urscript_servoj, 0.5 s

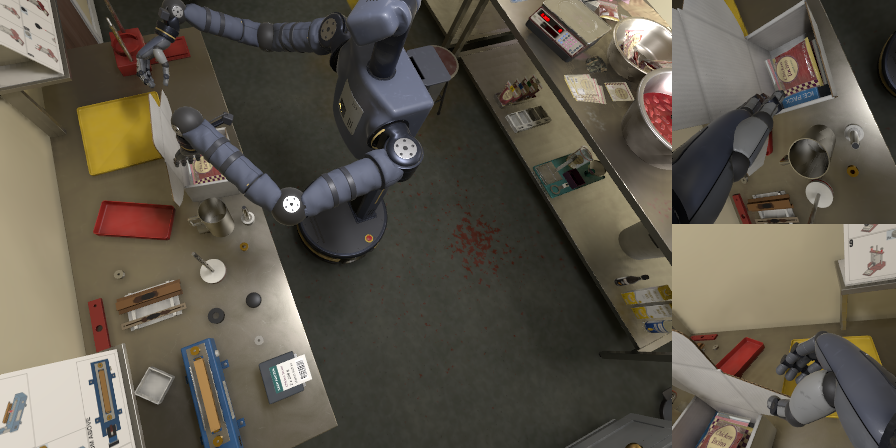R joints 40 45 -6 80 80 -71 25, 640 -340 1127, 9 76 -64, 99 -13 0, 28, tips 15 25 125, 21 68 125, 4 68 125, -12 69 121, -27 71 109. L joints 89 10 -74 71 75 -100 -19, 579 39 1131, 0 58 -81, -27 78 56, 30, tips 56 -104 75, 27 -143 96, 5 -154 102, -18 -145 97, -40 -123 85. Torso joints 776. Base. Camera 493 570 2062, -22 -27 -94, -92 36 11
servoj([0.6974, 0.7768, -0.1093, 1.3896, 1.4012, -1.2422, 0.4409]) # right
rq_move(181) # right
set_thumb([0.015, 0.025, 0.125]) # right
set_index([0.021, 0.068, 0.125]) # right
set_middle([0.004, 0.068, 0.125]) # right
set_ring([-0.012, 0.069, 0.121]) # right
set_little([-0.027, 0.071, 0.109]) # right
servoj([1.5463, 0.1706, -1.2873, 1.2421, 1.3127, -1.7372, -0.3288]) # left
rq_move(176) # left
set_thumb([0.056, -0.104, 0.075]) # left
set_index([0.027, -0.143, 0.096]) # left
set_middle([0.005, -0.154, 0.102]) # left
set_ring([-0.018, -0.145, 0.097]) # left
set_little([-0.040, -0.123, 0.085]) # left
set_torso([0.776])
set_base([0.000, 0.000, 0.0000])

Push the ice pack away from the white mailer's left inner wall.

servoj([0.6971, 0.7768, -0.1095, 1.3907, 1.4005, -1.2423, 0.4414]) # right
rq_move(180) # right
set_thumb([0.015, 0.025, 0.124]) # right
set_ring([-0.012, 0.069, 0.122]) # right
servoj([1.5738, -0.0236, -1.4858, 1.0755, 1.2240, -1.7747, -0.5197]) # left
rq_move(177) # left
set_middle([0.005, -0.153, 0.102]) # left
set_little([-0.040, -0.123, 0.084]) # left
set_base([0.000, 0.000, -0.0001])
